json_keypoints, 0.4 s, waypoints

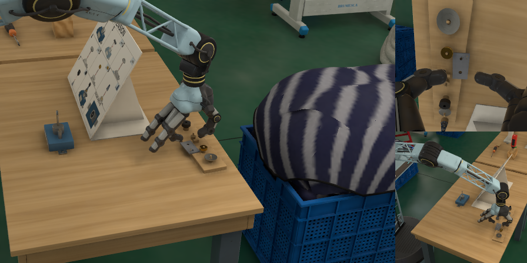R 920 -28 46, 0 0 -100, -100 -2 0, 46, tips 0 -36 158, 30 125 157, 0 33 160, -30 124 157. Camera 251 -1349 952, 40 76 -51, 90 -43 6
{"arm": {"points": [919.8, -28.8, 166.4, 952.9, -27.6, 46.5, 886.9, -28.9, 46.4], "thumb": [0.0, -36.1, 158.0], "index": [30.3, 124.8, 156.6], "middle": [0.0, 33.3, 160.3], "ring": [-30.3, 124.5, 156.6]}}

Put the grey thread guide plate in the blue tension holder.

{"arm": {"points": [918.4, -29.3, 131.8, 951.3, -28.1, 11.8, 885.5, -29.4, 11.8], "thumb": [0.0, -35.9, 157.9], "index": [30.3, 124.6, 157.2], "middle": [0.0, 33.6, 159.8]}}
